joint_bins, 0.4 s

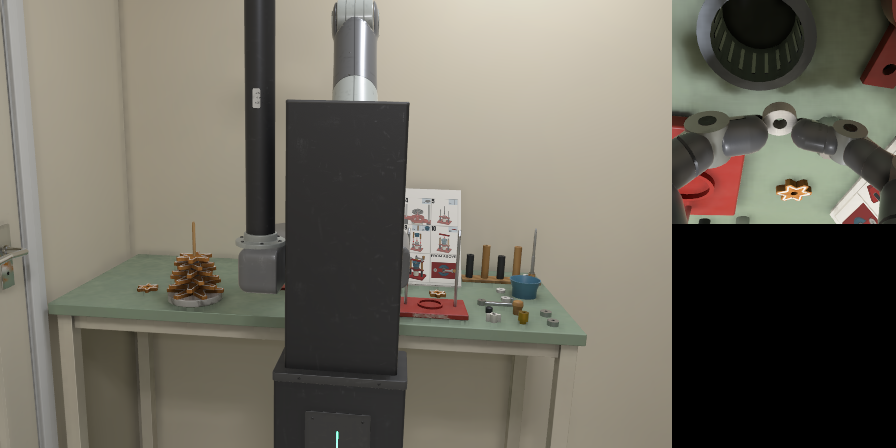R joints -7 29 -5 139 -64 14 49, 438 -50 41, 12 -23 -97, 98 18 8, 15, tips 0 -23 157, 30 110 169, 0 15 160, -30 105 171. Torso joints 837. Base. Camera -1032 -82 491, 98 10 -19, 11 -99 2

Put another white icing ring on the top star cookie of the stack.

130 98 169 130 167 172 95 0 128 129 128 128 126 129 128 128 128 128 122 130 128 128 128 128
